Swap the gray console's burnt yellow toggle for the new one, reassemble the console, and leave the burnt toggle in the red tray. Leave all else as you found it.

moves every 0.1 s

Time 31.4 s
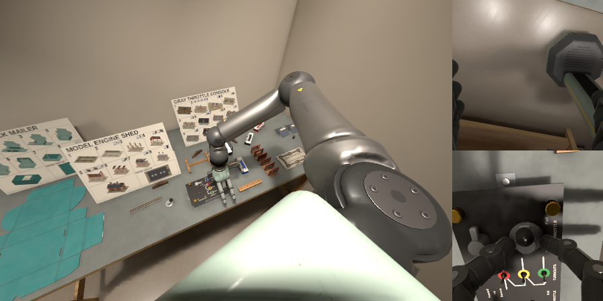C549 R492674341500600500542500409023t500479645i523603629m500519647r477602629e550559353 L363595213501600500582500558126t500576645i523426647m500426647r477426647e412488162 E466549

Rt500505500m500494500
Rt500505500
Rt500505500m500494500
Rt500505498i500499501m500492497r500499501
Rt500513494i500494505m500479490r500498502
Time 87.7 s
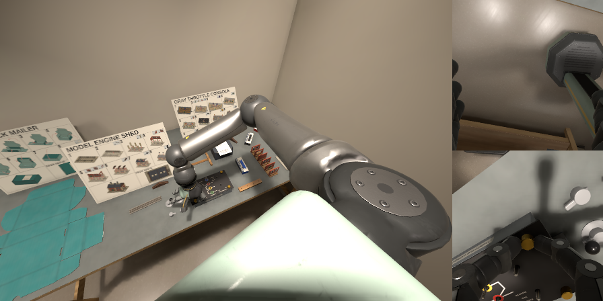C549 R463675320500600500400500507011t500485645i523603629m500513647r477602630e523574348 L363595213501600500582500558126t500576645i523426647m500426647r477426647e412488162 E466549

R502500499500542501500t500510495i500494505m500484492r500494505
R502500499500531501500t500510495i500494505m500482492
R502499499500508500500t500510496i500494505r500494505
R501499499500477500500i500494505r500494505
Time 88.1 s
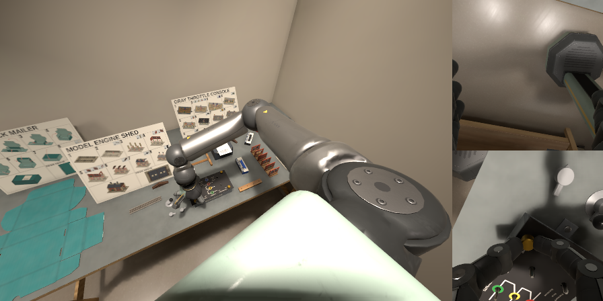C549 R463675320500600500411500545008t500486644i523596634m500512646r477597634e524577348 L363595213501600500582500558126t500576645i523426647m500426647r477426647e412488162 E466549

R501499500500453500500i500493505r500494505
R501499500500443499500i500493504r500494505
R501499500500442499500i500493504
R501499500499442500500i500493504r500497502e494486501
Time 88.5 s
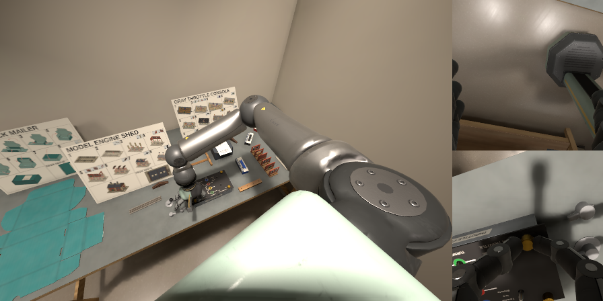C549 R463675320500600500405500468008t500486644i523588640m500512646r477590639e522574348 L363595213501600500582500558126t500576645i523426647m500426647r477426647e412488162 E466549

R501499500499442500500i500493504
R501499500500441499500i500493504
R500499500500442499500i500494503
R500499500500442500500e492485499
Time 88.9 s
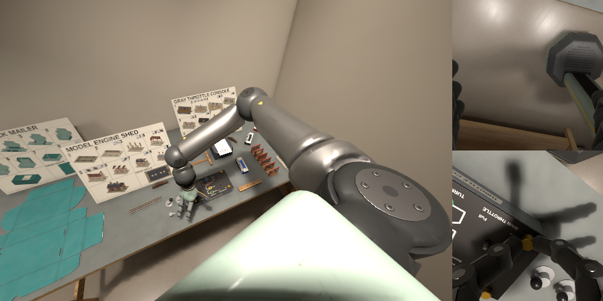C549 R463675320501600500465500406008t500486644i523581644m500512646r477587641e519567348 L363594213501600500582500558126t500576645i523426647m500426647r477426647e412488162 E466549

R500499500500442500500
R501499500500442500500
R501499500500442499500e491484498 Le498500503
R500499500500441499500
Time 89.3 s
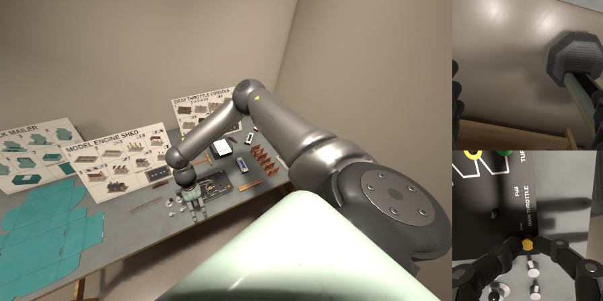C549 R463675320500600500540500408008t500486644i523579645m500512646r477587641e515561347 L363595213501600500582500558126t500576645i523426647m500426647r477426647e412488162 E466549

R500499500500441499500
R501499500499441500500
R501498500499447500500e491483496
R501499500500467500500
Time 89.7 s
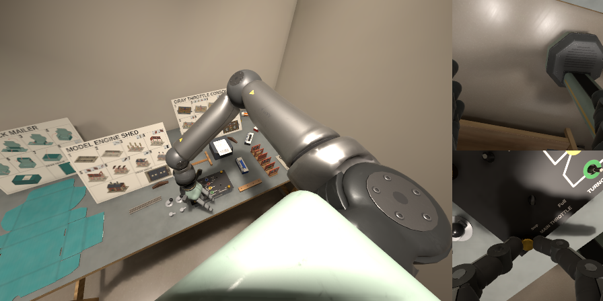C549 R463675319500600500598500482008t500486644i523579645m500512646r477587641e511554346 L363595213501600500582500558126t500576645i523426647m500426647r477426647e412488162 E466549

hold
hold
hold
Re502503501
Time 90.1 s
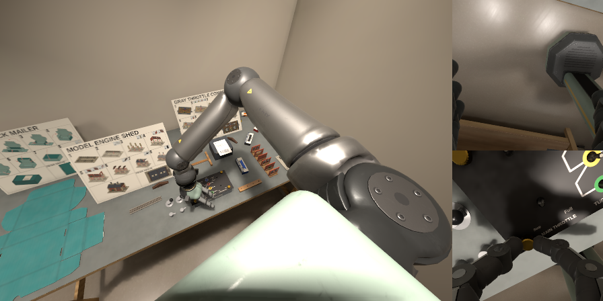C549 R463676319500600500600500492008t500486644i523579645m500512646r477587641e511554345 L363595213501600500582500558126t500576645i523426647m500426647r477426647e412488162 E466549

R500498499e504507502
R500494499e505506502
R502490500500501500500e507501503
R513484503500506500500
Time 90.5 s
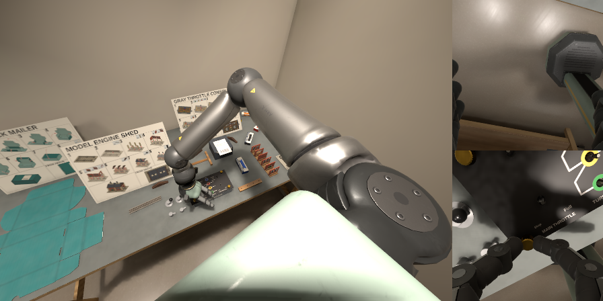C549 R463673319500600500600500492008t500486644i523579645m500512646r477587641e513554346 L363594213501600500582500558126t500576645i523426647m500426647r477426647e412488162 E466549

R525480507500512500500
R538486512500519500500
R547494516500524500500e551505512
R551499517500526500500e558513510
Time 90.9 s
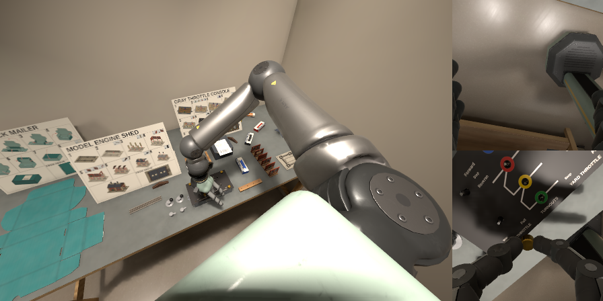C549 R478667325500600500594500465008t500486644i523579645m500512646r477587641e531552352 L364595213501600500582499558126t500576645i523426647m500426647r477426647e412488162 E466549

R551500517500526500500e557509505
R550500516500526500500e556502501 Le497500502
R550500515500527500500e561507496
R548499516500526500500e561510492
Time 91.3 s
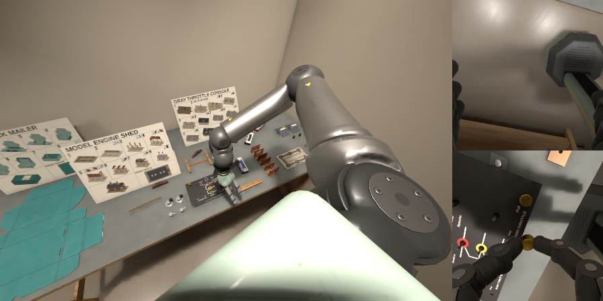C549 R496667331500600500576500435008t500486644i523579645m500512646r477587641e557555352 L363594213501600500582500558126t500576645i523426647m500426647r477426647e412488162 E466549

R549502516500525500500
R543510514500522500500
R533521509500517499500
R519524506501510499500e515518494
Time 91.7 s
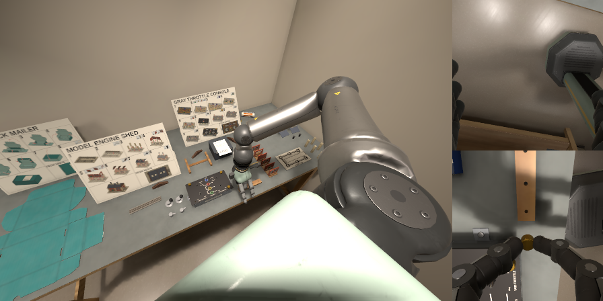C549 R516672339500600500546500411008t500486644i523579645m500512646r477587641e577561347 L363595213501600500582500558126t500576645i523426647m500426647r477426647e410488162 E466549

R508522503501504500500
R503514500
R500503499500500500500
hold
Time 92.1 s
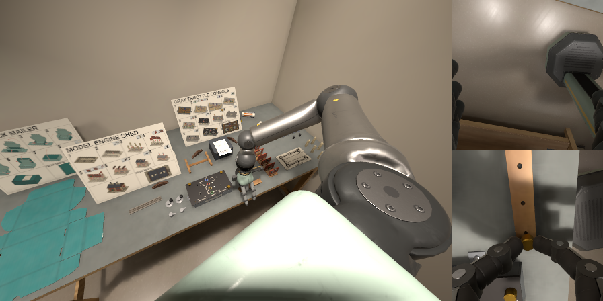C549 R519679339500600500542500409008t500486644i523579645m500512646r477587641e579565346 L363595213501600500582500558126t500576645i523426647m500426647r477426647e411488162 E466549

hold
hold
hold
R500500499
hold
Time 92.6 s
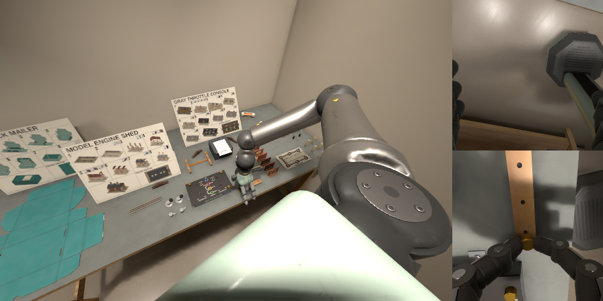C549 R518679339500600500543500409008t500486644i523579645m500512646r477587641e578565346 L363595213501600500582500558126t500576645i523426647m500426647r477426647e411488162 E466549

R500500499
hold
hold
R501502500
R501505501
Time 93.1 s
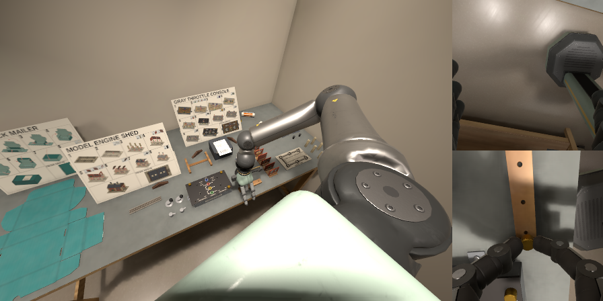C549 R518680340500600500542500409008t500486644i523579645m500512646r477587641e578565346 L363595213501600500582500558126t500576645i523426647m500426647r477426647e411488162 E466549

R501505501
R501504500
hold
hold
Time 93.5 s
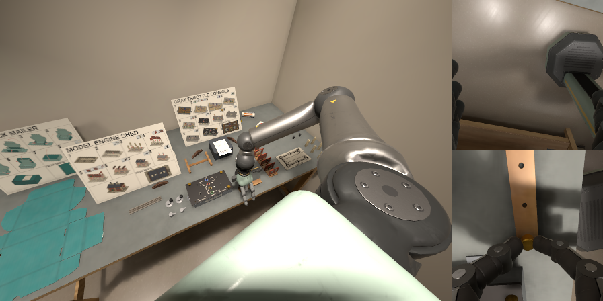C549 R518681340500600500543500410008t500486644i523579645m500512646r477587641e577566346 L363595213501600500582500558126t500576645i523426647m500426647r477426647e411488162 E466549

hold
R500502499
R500505499t500507497i500499500m500487494
R501504499t500502499m500495498r500501500
Rt500499500i500501500m500501500
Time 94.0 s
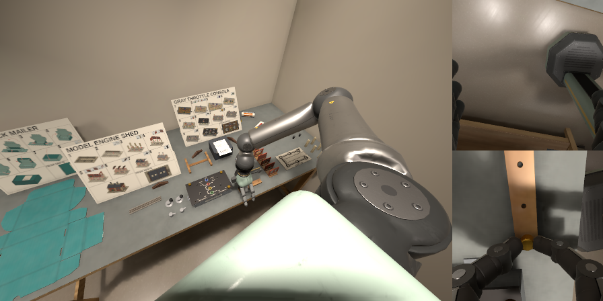C549 R518683340500600500543500409009t500486644i523578645m500512646r477587641e577567347 L363595213501600500582500558126t500576645i523426647m500426647r477426647e411488162 E466549

Ri500501500
hold
Rt500499500m500502501
Rt500498500m500503501
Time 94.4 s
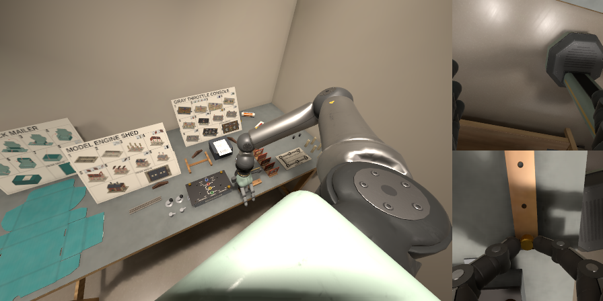C549 R518683340500600500542500409011t500484645i523579645m500513646r477587641e577567347 L363595213501600500582500558126t500576645i523426647m500426647r477426647e411488162 E466549

Rm500504501
Rt500499499m500505500
Rm500502500
Rt500499500i500511494r500507495
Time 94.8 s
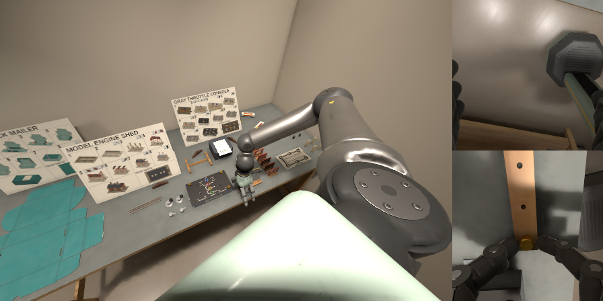C549 R518683340500600500542500409016t500482644i523579645m500516646r477587641e577567346 L363595213501600500582500558126t500576645i523426647m500426647r477426647e411488162 E466549

Ri500514492r500511492
Ri500518488r500511492
Ri500513491r500509493
Ri500510492r500506495
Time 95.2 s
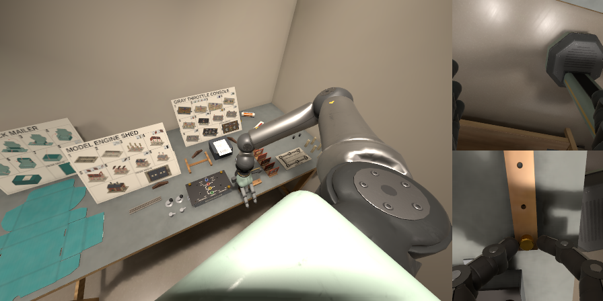C549 R518683340500600500542500409018t500482644i523596635m500517646r477599633e577567346 L363595213501600500582500558126t500576645i523426647m500426647r477426647e411488162 E466549

R500497500i500506495
R500485500500501500500r500502498
R498472499500505501500t500498500i500502498m500503500
R492467498500518501500t500497500r500501499
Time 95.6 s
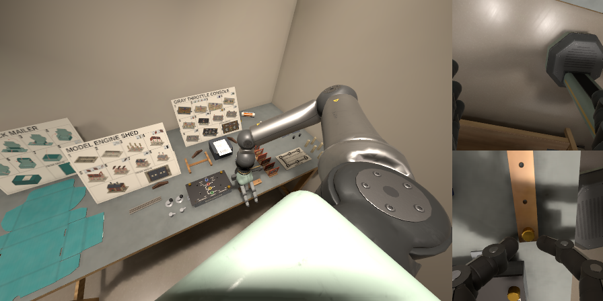C549 R518677340500600500540500408018t500481644i523602630m500517646r477601631e579565346 L363595213501600500582500558126t500576645i523426647m500426647r477426647e411488162 E466549

R486470497500532500500r500503498
R481481497500541500500e482494507
R479493497500545500500r500502498e477499508
R479499498500546500500e478502508
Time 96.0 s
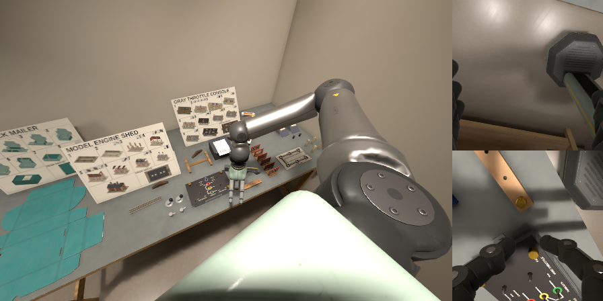C549 R510668339500600500483500401023t500479645i523602629m500520646r477603629e574562348 L363595213501600500582500558126t500576645i523426647m500426647r477426647e411488162 E466549

R480501497501545500500
R484502497501537500500
R489502497500527501500
R495502498500515501500
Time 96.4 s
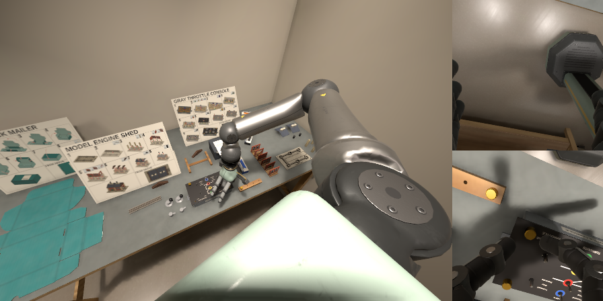C549 R503668338500600500434500425023t500479645i523602629m500520646r477603629e567564350 L363594213501600500582500558126t500576645i523426647m500426647r477426647e412488162 E466549

hold
hold
hold
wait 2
R502500499
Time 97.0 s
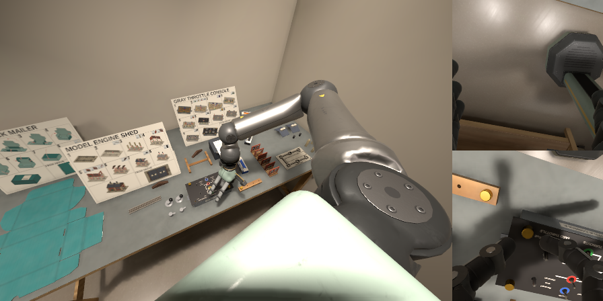C549 R503668338500600500430500428023t500479645i523602629m500520646r477603629e566564350 L363594213501600500582500558126t500576645i523426647m500426647r477426647e412488162 E466549

hold
hold
hold
R500506500m500499500
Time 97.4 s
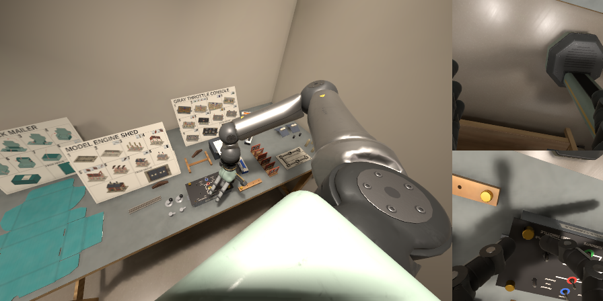C549 R503669338500600500431500428023t500479645i523602629m500520646r477603629e567564350 L363594213501600500582500558126t500576645i523426647m500426647r477426647e412488162 E466549

R499513501t500503499i500499501m500494498r500498502
R499514500500500499500t500501500i500501500m500499500r500499500
R500512500t500502500i500500501m500497499r500499501
Rt500506498i500496503m500491497r500496503
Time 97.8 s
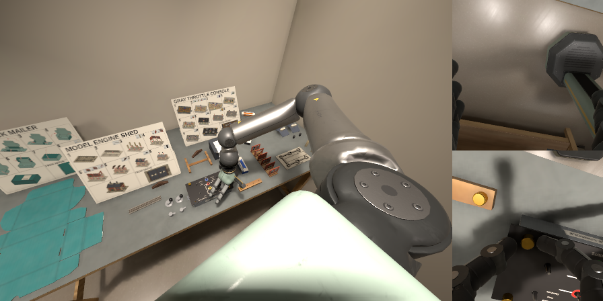C549 R502675338501600500430500428019t500480644i523603629m500517646r477602630e564567350 L363594213501600500582500558126t500576645i523426647m500426647r477426647e412488162 E466549

R501501499t500499500i500499500m500500501r500501499
Rt500504499i500499500m500494499r500499501
Rt500499502i500505496m500504502r500503498
Rt500502501
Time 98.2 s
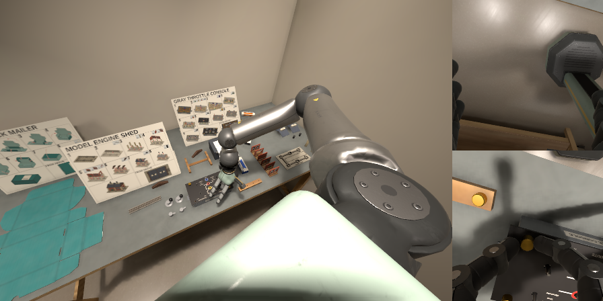C549 R502675338501600500431500428014t500482644i523598633m500514646r477602630e564567350 L363594213501600500582500558126t500576645i523426647m500426647r477426647e412488162 E466549

Rt500502501
Rt500504500
Rt500504500
Rt500504500
Rt500501499i500501499m500497499
Rt500506497i500499501m500490496r500498502
Rt500510495i500496504m500483493r500494505
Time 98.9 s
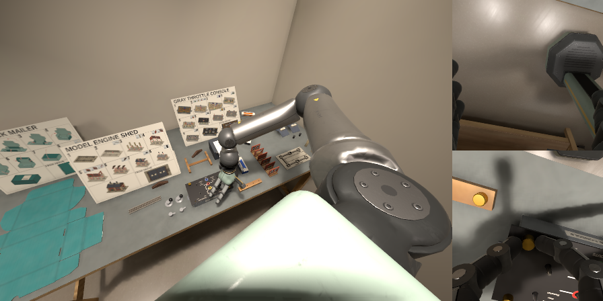C549 R502675338501600500430500428012t500485645i523601630m500515646r477603629e564567350 L363594213501600500582500558126t500576645i523426647m500426647r477426647e412488162 E466549

Rt500511495i500493506m500483493r500493506
Rt500511496i500492506r500493505
Ri500493505r500494505
Ri500494504r500493505
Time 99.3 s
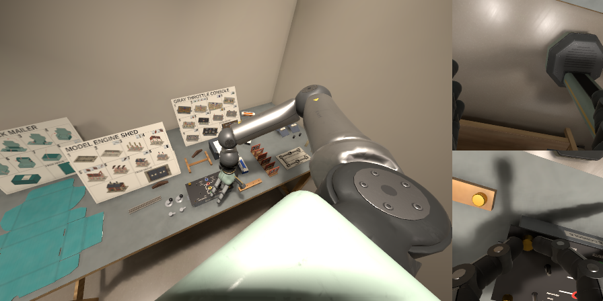C549 R502675338501600500430500428008t500486644i523593637m500512645r477595636e564567350 L363594213501600500582500558126t500576645i523426647m500426647r477426647e412488162 E466549

Ri500493504r500493504
Rt500511495i500493504r500494504
R501500500500496500500i500493504r500494504
R501500500500476500500i500493504r500493504e498495501
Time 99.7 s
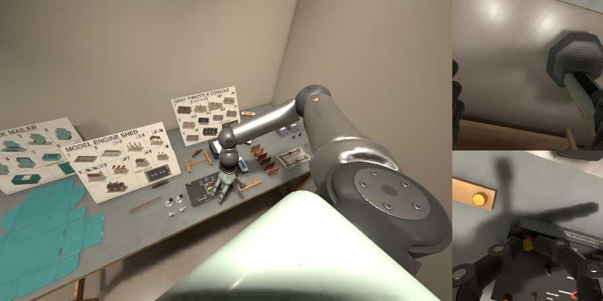C549 R502675338501600500432500427008t500487644i523585641m500512645r477588640e564567350 L363594213501600500582500558126t500576645i523426647m500426647r477426647e412488162 E466549

R500499499499454500500i500494503r500495503
R500499499499443500500
R500500499499442500500i500497501r500498501e495492502
R500500499500441500500
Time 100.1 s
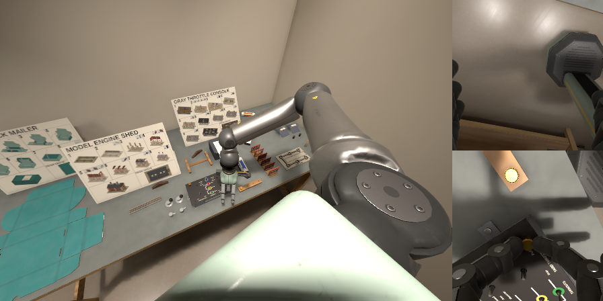C549 R502676338500600500503500400008t500487644i523580644m500512645r477583643e563565351 L363595213501600500582500558126t500576645i523426647m500426647r477426647e411488162 E466549

R500499499500441500500
R501499498499442499500
R501500498499442499500e493492502
R501500498499442500500i500499500r500499500e496497500
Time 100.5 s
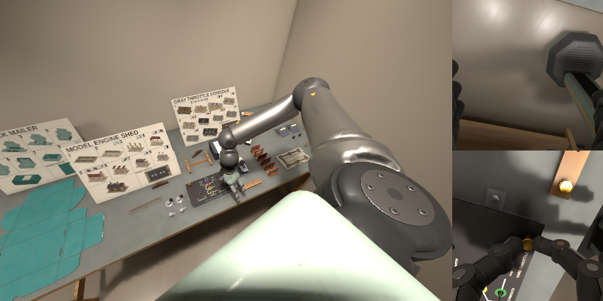C549 R502676338500600500580500440008t500487644i523579645m500512645r477581644e561562351 L363595213501600500582500558126t500576645i523426647m500426647r477426647e411488162 E466549

R501499498499442500500e502501500
R502500498500441500500
R502500498500442499500r500498501
R502500498499441499500e499501500
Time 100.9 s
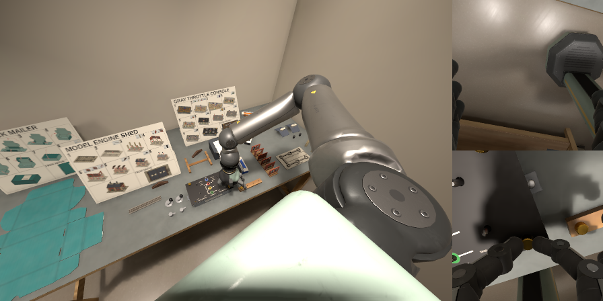C549 R502675338500600500599500513008t500487644i523578645m500512645r477580644e560560351 L363594213501600500582500558126t500576645i523426647m500426647r477426647e412488162 E466549

R502500498499441499500
R503500499499442499500
R503500499500446499500t500508497m500488495r500499500
R503500499500466499500t500503499m500496499r500500499
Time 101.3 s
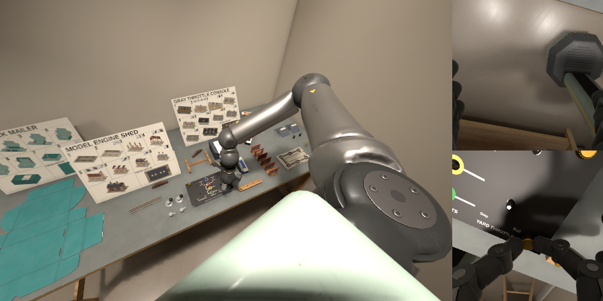C549 R502675338500600500545500589008t500487644i523578645m500512645r477578645e560559352 L363594213501600500582500558126t500576645i523426647m500426647r477426647e412488162 E466549

R503499499500491500500t500499500m500501500r500501500
R503500499500523500500r500501500
R502500499500548500500t500499500
R502500499501557501500t500499500m500500499
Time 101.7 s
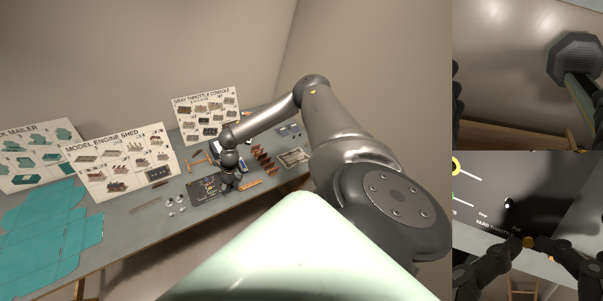C549 R502675338501600500566500575011t500485644i523578645m500514646r477579645e561561352 L363594213501600500582500558126t500576645i523426647m500426647r477426647e412488162 E466549

R501500500501559501500t500499500i500502499r500501499e503505499
R500500500500558500500
R500500500501558500500
R500500499501558501500
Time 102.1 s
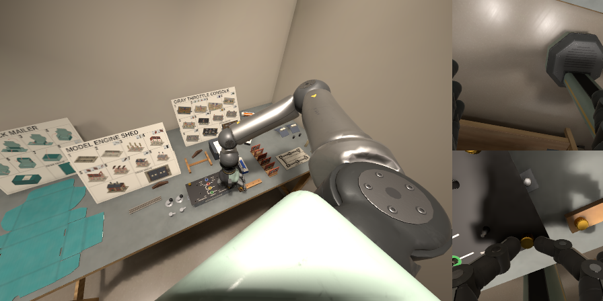C549 R502675338500600500600500495012t500484644i523579644m500514645r477580644e562564351 L363595213501600500582500558126t500576645i523426647m500426647r477426647e412488162 E466549

R501499499501558501500m500500501
R501500499501559500500e501504500
R501500500501559500500
R501500500501558501500t500500499
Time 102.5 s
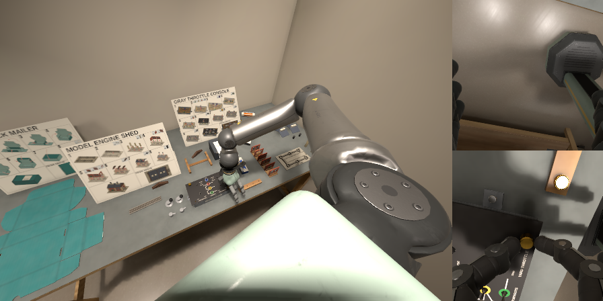C549 R502676338500600500568500427013t500484644i523579644m500514646r477580644e564567350 L363595213501600500582500558126t500576645i523426647m500426647r477426647e411488162 E466549

R501500499500558501500t500499500i500523485m500500501r500523485
R501499499500559500500m500497501e501506499
R501499499501554500500t500498501
R500499500501534501500t500501500m500496499r500506495
